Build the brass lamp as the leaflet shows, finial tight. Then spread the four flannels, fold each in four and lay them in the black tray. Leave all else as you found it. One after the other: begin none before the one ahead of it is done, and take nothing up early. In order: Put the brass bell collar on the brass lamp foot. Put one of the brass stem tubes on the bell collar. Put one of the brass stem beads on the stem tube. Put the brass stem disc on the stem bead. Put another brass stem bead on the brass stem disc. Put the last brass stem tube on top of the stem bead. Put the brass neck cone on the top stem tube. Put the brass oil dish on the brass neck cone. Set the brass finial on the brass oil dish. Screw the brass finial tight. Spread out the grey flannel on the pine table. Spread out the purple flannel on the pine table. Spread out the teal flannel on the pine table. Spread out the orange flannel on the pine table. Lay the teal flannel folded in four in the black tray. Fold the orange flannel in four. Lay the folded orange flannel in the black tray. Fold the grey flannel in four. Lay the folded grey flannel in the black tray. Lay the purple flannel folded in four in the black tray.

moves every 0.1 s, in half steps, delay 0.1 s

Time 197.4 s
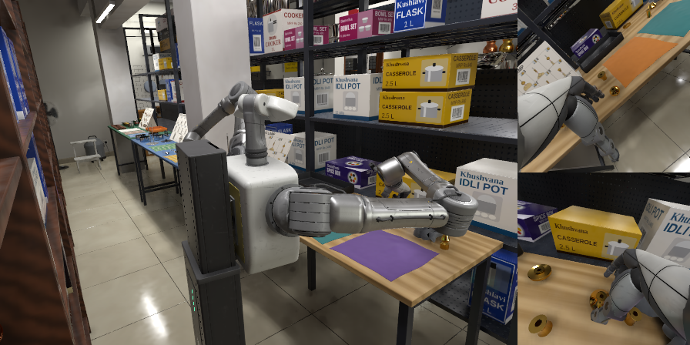C516 R627633564484591539592500539049t511506634i516596636m507547581r489543571e620593446 L443622633500600500408500461104t509510633i525388635m507387635r489387631e481520613

hold
hold
R501506497
R501516497
R501528497
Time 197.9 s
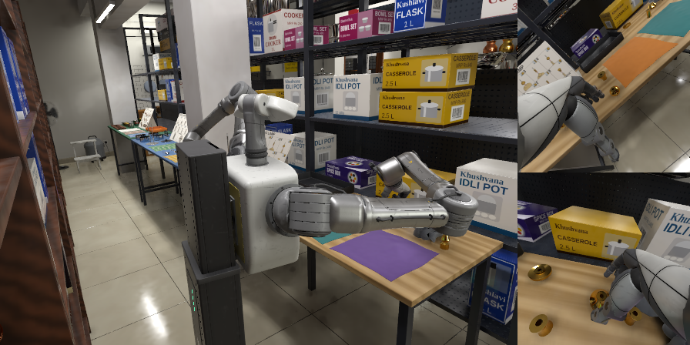C516 R627634564484591539592500539049t511506634i516596636m507547581r489543571e620594446 L443622633500600500408500461104t509510633i525388635m507387635r489387631e481520613

R504536499
R504540499
R502538499
R501530497
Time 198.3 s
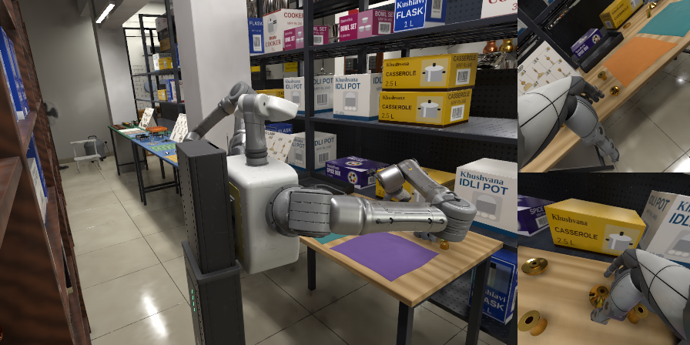C516 R628642564484591539592500539049t511506634i516596636m507547581r489543571e619598446 L443622633500600500408500461104t509510633i525388635m507387635r489387631e481520613

R501520497
R499508498 L499498496
hold
hold
